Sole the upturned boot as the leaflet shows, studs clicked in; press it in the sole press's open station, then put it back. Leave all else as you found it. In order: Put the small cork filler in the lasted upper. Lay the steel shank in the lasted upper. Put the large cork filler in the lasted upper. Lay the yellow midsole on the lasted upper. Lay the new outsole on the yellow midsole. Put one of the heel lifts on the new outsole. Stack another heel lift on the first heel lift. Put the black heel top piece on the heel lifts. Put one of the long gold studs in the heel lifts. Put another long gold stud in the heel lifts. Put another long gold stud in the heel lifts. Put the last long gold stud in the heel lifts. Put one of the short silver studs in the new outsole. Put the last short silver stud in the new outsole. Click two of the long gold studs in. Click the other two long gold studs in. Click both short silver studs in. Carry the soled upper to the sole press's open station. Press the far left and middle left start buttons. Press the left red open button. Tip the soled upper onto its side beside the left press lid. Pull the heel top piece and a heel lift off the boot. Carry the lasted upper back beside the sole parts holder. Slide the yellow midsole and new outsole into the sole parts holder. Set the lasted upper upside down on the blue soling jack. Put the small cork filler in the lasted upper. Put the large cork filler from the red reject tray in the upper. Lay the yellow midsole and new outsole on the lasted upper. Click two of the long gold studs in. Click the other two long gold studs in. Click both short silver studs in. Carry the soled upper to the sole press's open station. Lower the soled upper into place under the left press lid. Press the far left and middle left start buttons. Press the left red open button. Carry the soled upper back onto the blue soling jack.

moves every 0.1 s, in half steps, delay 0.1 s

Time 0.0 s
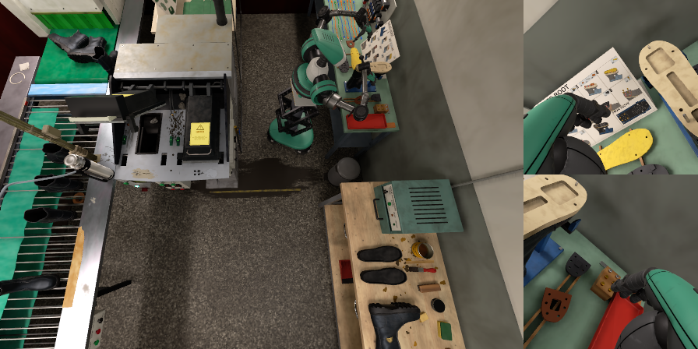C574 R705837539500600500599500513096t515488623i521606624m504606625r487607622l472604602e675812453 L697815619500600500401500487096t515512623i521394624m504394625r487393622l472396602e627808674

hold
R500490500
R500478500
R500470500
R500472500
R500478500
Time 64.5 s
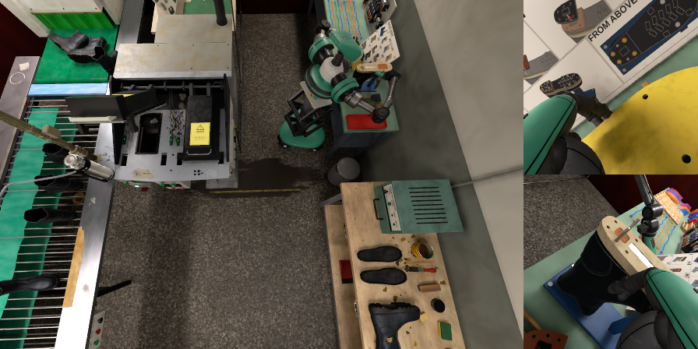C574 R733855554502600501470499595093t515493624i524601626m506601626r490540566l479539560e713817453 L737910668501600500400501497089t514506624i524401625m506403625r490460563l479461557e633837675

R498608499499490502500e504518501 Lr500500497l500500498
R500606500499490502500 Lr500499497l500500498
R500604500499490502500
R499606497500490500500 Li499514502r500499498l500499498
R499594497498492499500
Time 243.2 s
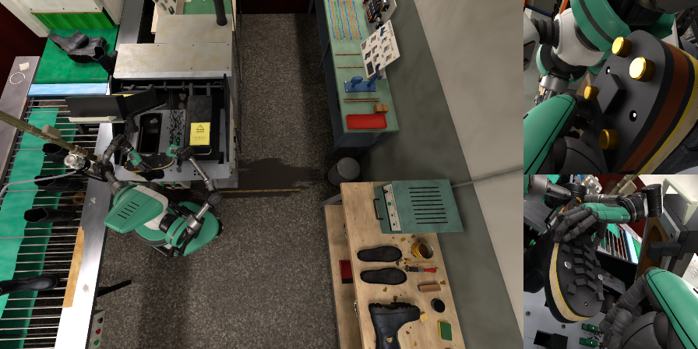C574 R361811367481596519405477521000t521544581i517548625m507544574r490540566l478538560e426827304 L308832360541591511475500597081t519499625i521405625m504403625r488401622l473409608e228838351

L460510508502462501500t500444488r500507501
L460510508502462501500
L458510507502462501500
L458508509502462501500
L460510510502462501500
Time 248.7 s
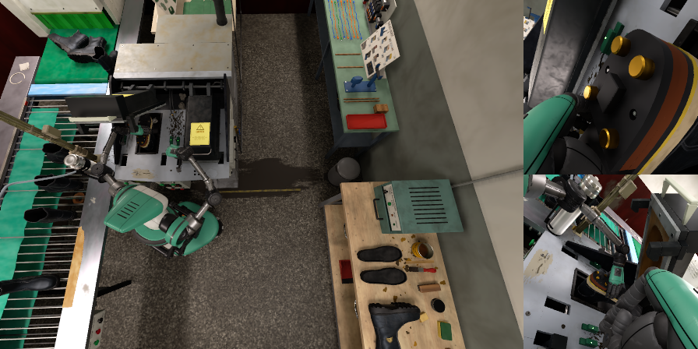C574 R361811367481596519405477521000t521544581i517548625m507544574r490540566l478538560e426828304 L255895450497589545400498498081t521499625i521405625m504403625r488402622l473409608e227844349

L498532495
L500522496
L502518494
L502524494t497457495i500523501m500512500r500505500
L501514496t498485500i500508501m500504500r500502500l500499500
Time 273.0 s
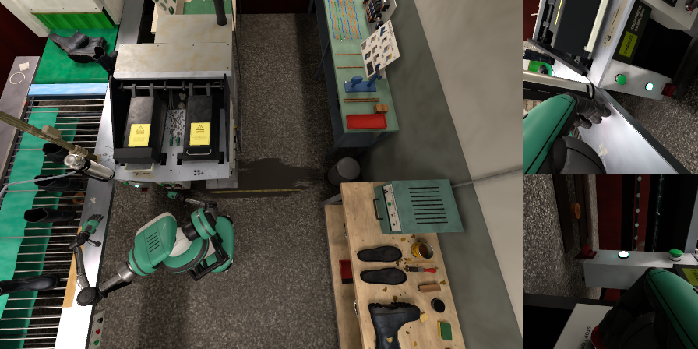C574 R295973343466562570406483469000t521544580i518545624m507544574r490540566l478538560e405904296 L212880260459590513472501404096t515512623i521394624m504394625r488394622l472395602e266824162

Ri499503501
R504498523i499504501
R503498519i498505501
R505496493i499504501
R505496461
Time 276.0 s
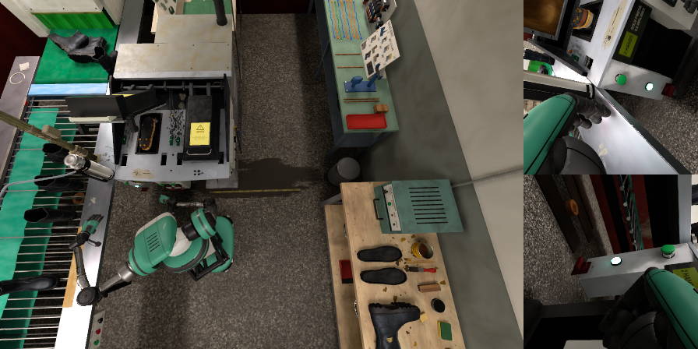C574 R287960326480579558402481492000t521544580i518548625m507544574r490540566l478538560e403902300 L212880260459590513472501404096t515512623i521394624m504394625r488394622l472395602e266824162

R482470476472500489500
R484468465471496486500
R486468454470492484500
R475440438469486486500e470466533
R429344424486478509500e457462528
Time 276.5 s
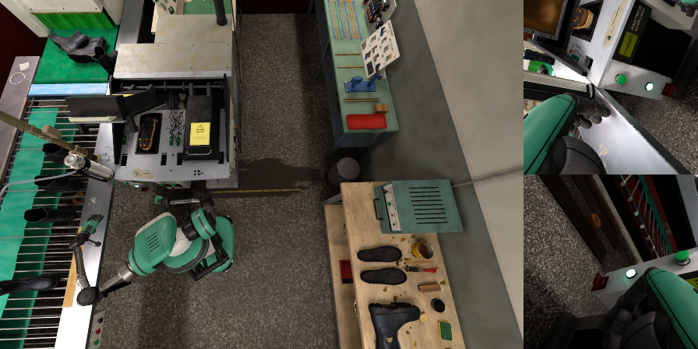C574 R283953316489593536401491492000t521544580i518548625m507544574r490540566l478538560e397896307 L212880260459590513472501404096t515512623i521394624m504394625r488394622l472395602e266824162

R386226424513474544500e445462515
R387134433533478569500e437456512
R432096443540480572500
R488108439542474562500
R524214445537470532500
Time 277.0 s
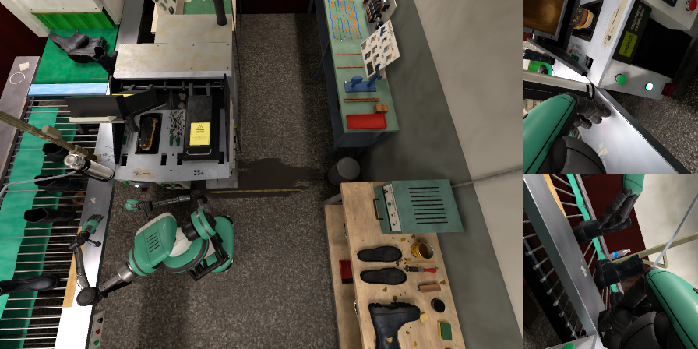C574 R261873299445571544417456466000t521544580i518548625m507544574r490540566l478538560e384884313 L212880260459590513472501404096t515512623i521394624m504394625r488394622l472395602e266824162

R528376472524474493500e485400554
R520494510510480465500e507410552
R519536533501484455500e518418548
R527532541496486455500e521422540
R535518542495488457500e521422534
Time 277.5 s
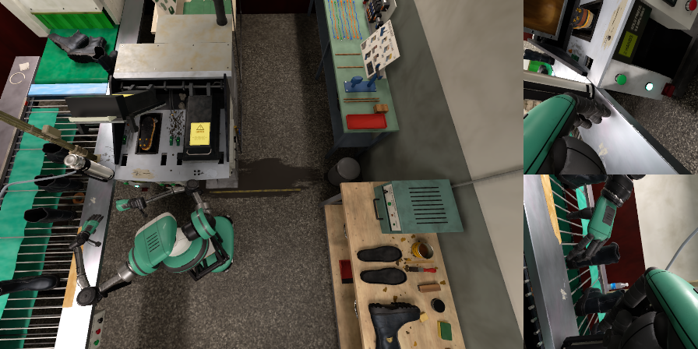C574 R268852296446573542421474444000t521544580i518548625m507544574r490540566l478538560e380860326 L212880260459590513472501404096t515512623i521394624m504394625r488394622l472395602e266824162

R541502538492488460500e524420527
R544488535488490465500e525422523
R546476531486490471500e528424517
R547466527484490474500e531430514
R547452523483490478500e529430509
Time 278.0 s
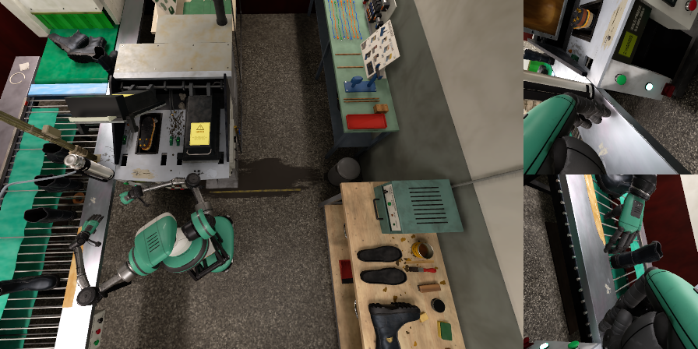C574 R279852305467589532422494437000t521544580i518548625m507544574r490540566l478538560e386841333 L212880260459590513472501404096t515512623i521394624m504394625r488394622l472395602e266824162

R547446517481492482500e527436507
R544440513482492486500e529440503
R542434508482492491500e528446500
R541432505481492494500e527448498
R540432501480492496500e529452497
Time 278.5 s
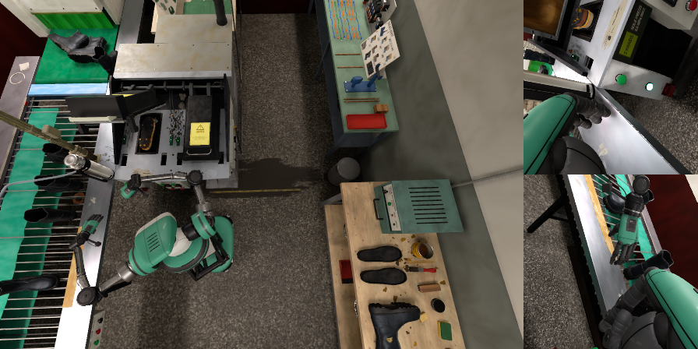C574 R291837309477596516427493432000t521544580i518548625m507544574r490540566l478538560e394824334 L212880260459590513472501404096t515512623i521394624m504394625r488394622l472395602e266824162

R537432500483492500500e527458496
R533436498485492500500e523464496
R529438497487492501500e520466493 Le497508501
R526442495487494501500e523468492
R524454494488494502500e519480495
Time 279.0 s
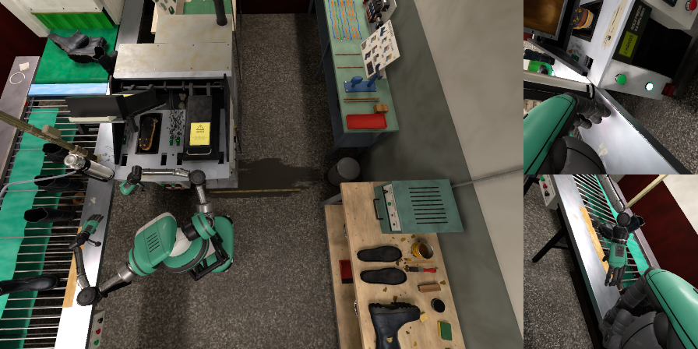C574 R300820308477597500432484429000t521544580i518548625m507544574r490540566l478538560e401814333 L212880260459590513472501404096t515512623i521394624m504394625r488394622l472395602e266824162

R521458495490494504500e517482496
R517466496492496503500e512486496
R512474498495498502500e505492498
R507486498497498501500e503496499
R503492499
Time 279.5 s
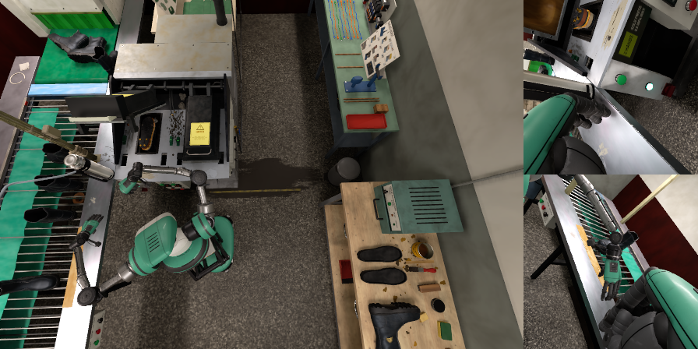C574 R304811307474596493435477428000t521544580i518548625m507544574r490540566l478538560e404809332 L212880260459590513472501404096t515512623i521394624m504394625r488394622l472395602e266825162

hold
hold
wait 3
B501501498
B503503492
B505506482
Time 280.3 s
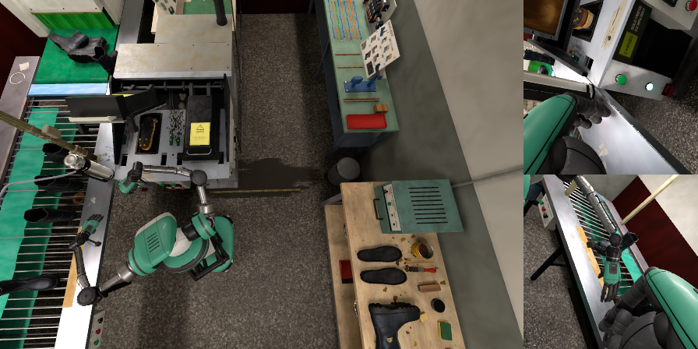C574 R304811307474596493435477428000t521544580i518548625m507544574r490540566l478538560e404809332 L212880261459590513472501404096t515512623i521394624m504394625r488394622l472395602e266825162

B508510472
B512513463
B515516454
B517518446
B520521438
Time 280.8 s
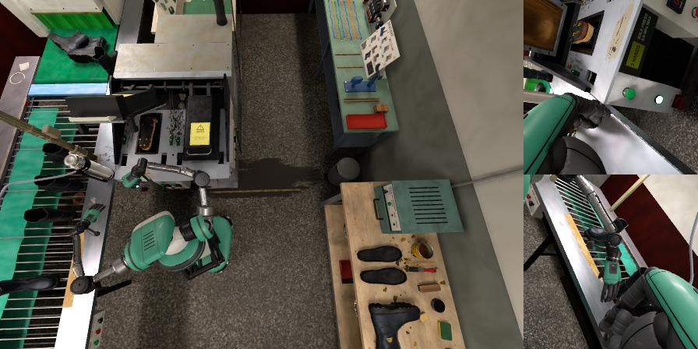C574 R307811317473596496426477436000t521544580i517548625m507544574r490540566l478538560e409809330 L210880283461590518460501408096t515512623i521394624m504394625r488394622l472395602e253825176

B522523432
B524525426
B525526421
B527527418
B528528415
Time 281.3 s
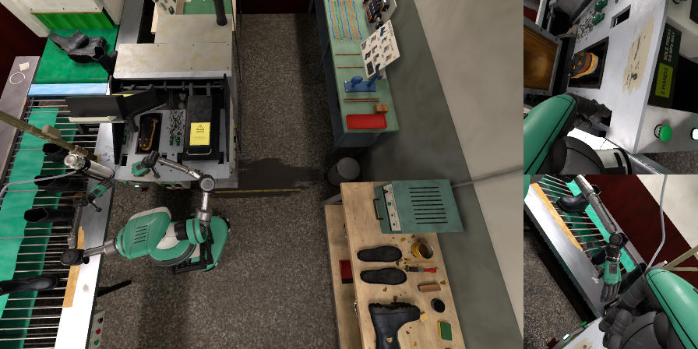C574 R317811336473596503412477457000t521544580i517548625m507544574r490540566l478538560e419809323 L214880328467590527438501422096t515512623i521394624m504394625r488394622l472395602e230825212

B529528414
B528528414
B528528415
B527528417
B526527420
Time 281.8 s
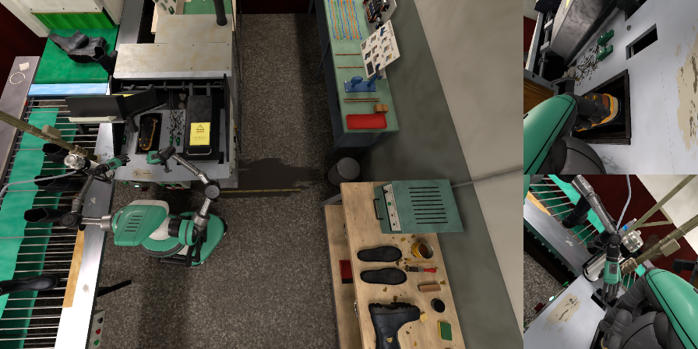C574 R335811356475596511404477486000t521544580i517548625m507544574r490540566l478538560e428809312 L235880379476590536417501444096t515512623i521394624m504394625r488394622l472395602e214825264

B524525425
B523523430
B520521437
B518519444
B515516452
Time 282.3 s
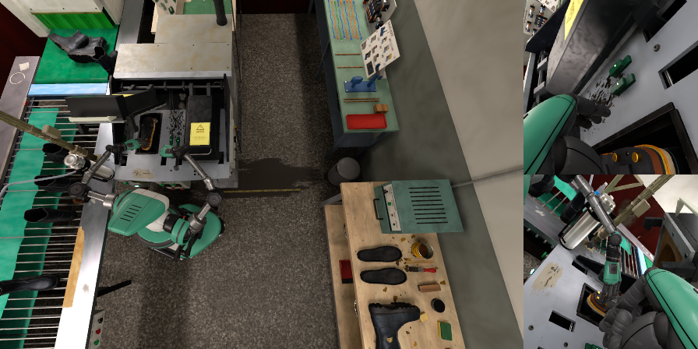C574 R354811367479596516403477510000t521544580i518548625m507544574r490540566l478538560e433809301 L263880415486590541406501467096t515512623i521394624m504394625r488394622l472395602e214825310

B513514460
B509511470
B506507479
B503503489
hold
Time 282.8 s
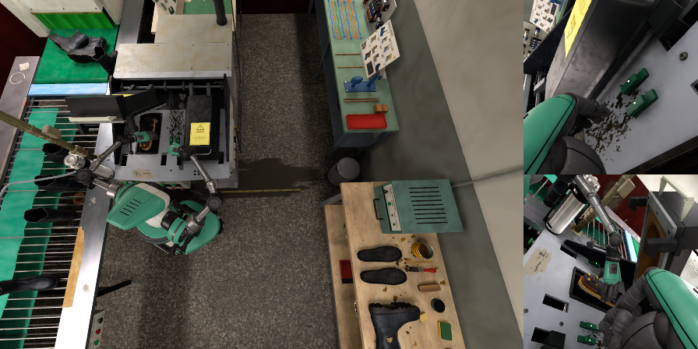C574 R364811371481596519405477522000t521544580i517548625m507544574r490540566l478538560e435809295 L278880429491590542402501478096t515512623i521394624m504394625r488394622l472395602e218825333

hold
hold
hold
hold
hold
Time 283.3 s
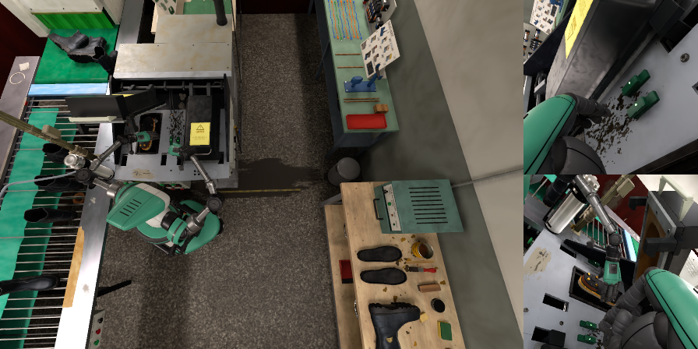C574 R364811370481596519405477522000t521544580i517548625m507544574r490540566l478538560e435809295 L279880428491590542402501478096t515512623i521394624m504394625r488394622l472395602e219825334

hold
hold
L480506513500504500500
L460514531500508500500
L440522549500512500500
L428526556498516499500
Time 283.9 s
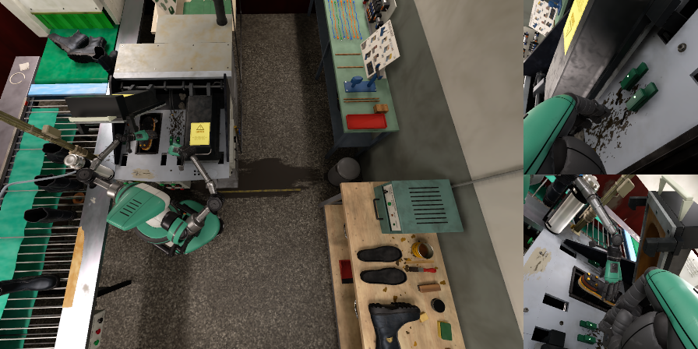C574 R364811370481596519405477522000t521544580i517548625m507544574r490540566l478538560e435809295 L273881433493590543402501482096t515512623i521394624m504394625r488394622l472395602e219827335

L423528558498516499500
L428526556500516500500
L441522545499512502500
L456514534499508502500
L474508518
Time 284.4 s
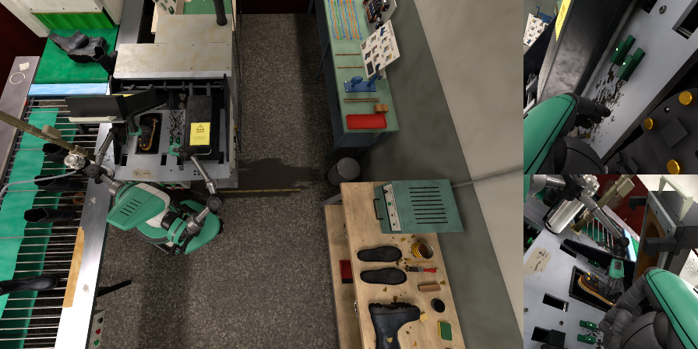C574 R364811370481596519405477522000t521544580i517548625m507544574r490540566l478538560e435809295 L256888446499591542400501495096t515512623i521394624m504394625r488394622l472395602e224836345

L489502506
L497498501502500501500
hold
hold
hold
L500520504
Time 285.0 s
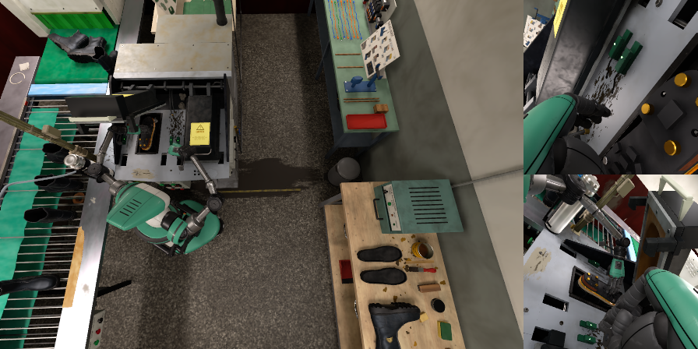C574 R364811370481596519405477522000t521544580i518548625m507544574r490540566l478538560e435809295 L254888448499590543400501496096t515512623i521394624m504394625r488394622l472395602e225838348

L502538507
L502550507
L500550506
L499548502
L500546500
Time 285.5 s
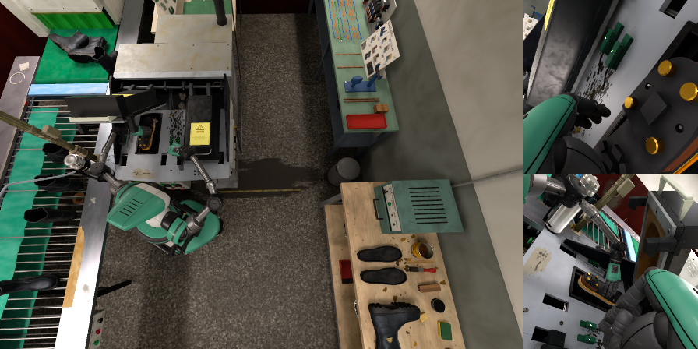C574 R364811370481596519405477522000t521544580i518548625m507544574r490540566l478538560e435809295 L254897450499590543400501496096t515512623i521394624m504394625r488394622l472395602e227840350

L501544498
L500538500
L498522499
L500508500
hold
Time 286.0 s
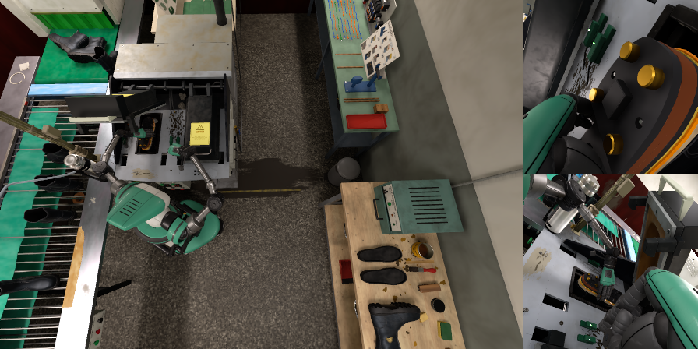C574 R364811370481596519405477522000t521544580i518548625m507544574r490540566l478538560e435809295 L254907450499590543400501496096t515512623i521394624m504394625r488394622l472395602e228843352

Lt500493501i500503501m500503500r500502500l500502501
Lt500491501m500505500r500505500l500504502
Lt500492501m500505500
Lt499500500m500505500r500504500
Lm500505500r500504500
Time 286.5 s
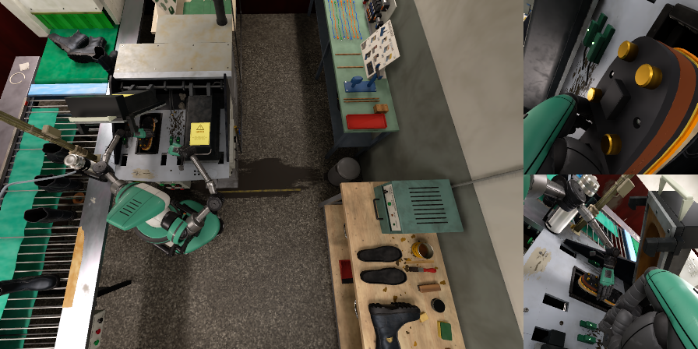C574 R364811370481596519405477522000t521544580i518548625m507544574r490540566l478538560e435809295 L254907450499590543400501496093t516505624i521396625m504399625r488398622l472399604e228843352

Lm500505500r500504500
Lm500505500r500505500l500496498
Lt500488502i500506502m500502500r500501500l500497498
Lt501466502i499517504m500507501r500503500l500499499
Lt502446496i499528504m500513500r500507501l500501501
Lt503442492i499533503m500517499r500509501
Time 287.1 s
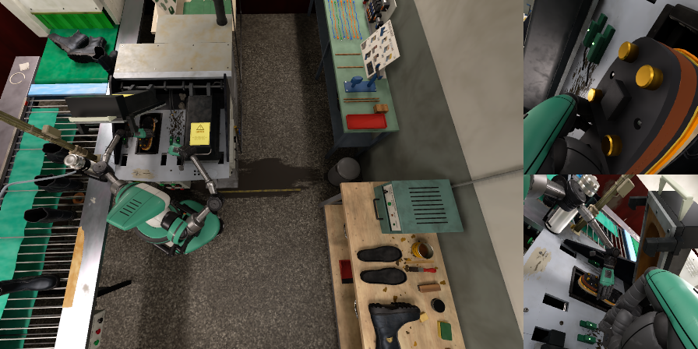C574 R364811370481596519405477522000t521544580i517548625m507544574r490540566l478538560e435809295 L254907450499590543400501496089t515504624i521397625m504403625r488401621l472397602e228843352

Lr500510501
Lm500517499
Li500527502l501502501
L500502500
L500504500
hold
L500506500
L502508501
hold
L500510500
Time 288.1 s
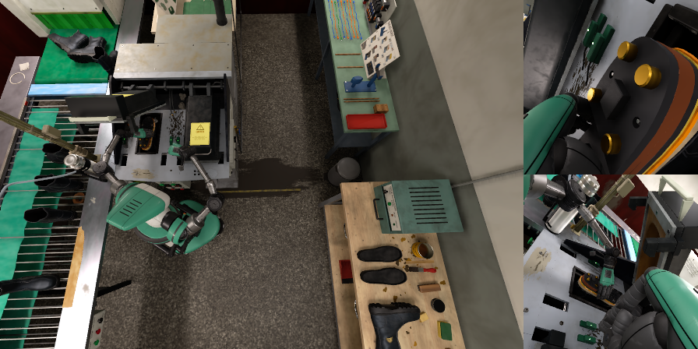C574 R364811370481596519405477522000t521544580i518548625m507544574r490540566l478538560e435809295 L254907450499590543400501496083t515501625i521403626m504403626r487401621l472399604e228843352

hold
L500512500
hold
L502514501
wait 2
Lt501458497i500519503m500514500r501508501
Lt500486501i500506501m500505500r500503500
Lt500501500i500501500m500499500r500499500
Li500500501r500498500l500499499
Lt501501500i500499500m500498500r500498500l500498499
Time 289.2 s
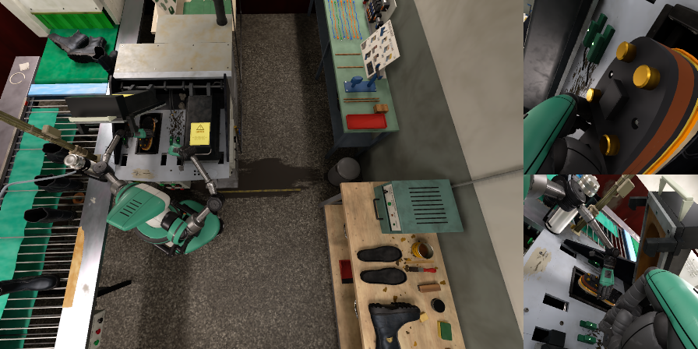C574 R364811370481596519405477522000t521544580i518548625m507544574r490540566l478538560e435809295 L254908450499590543400501496086t514503624i520402626m504402625r487401621l472399604e228843352

Lt501500501i500499500m500497500r500498500
Lt501504500i501498500m500494500r500495500
Lt501505499i501497499m500493500r500494500l500499500
Lt502504499i501497499
Ll500499499
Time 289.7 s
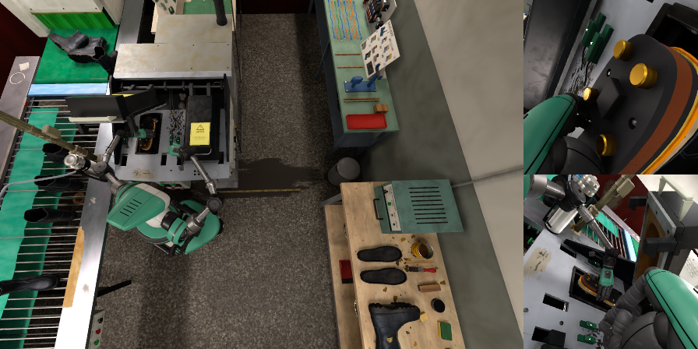C574 R364811370481596519405477522000t521544580i518548625m507544574r490540566l478538560e435809295 L254908450499590543400501496096t514512623i520395624m504396626r487395621l472397603e228844352

hold
Lt501500500i501500500
L498500499l499497498
Lt501499500
hold
Lt500499500i500501500
Lt500499500i500503501
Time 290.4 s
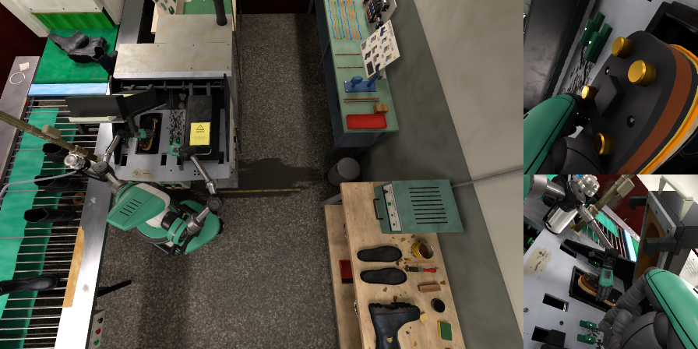C574 R364811370481596519405477522000t521544580i518548625m507544574r490540566l478538560e435809295 L254909450499590543400501496096t516512623i522394624m504394626r487393621l473399604e228844352

Lt499498500i500504501
Li499504501
Lt499500500i499505501
Lt499501500i499505501
Li500505502
Li500506502
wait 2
